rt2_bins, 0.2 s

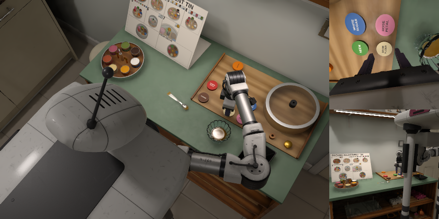R 648 -114 57, 0 0 -100, -96 -27 0, 59. Base. Camera 45 -337 1312, 31 32 -89, 58 -81 -9

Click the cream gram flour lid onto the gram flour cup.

0 128 128 124 128 128 128 119 128 128 128
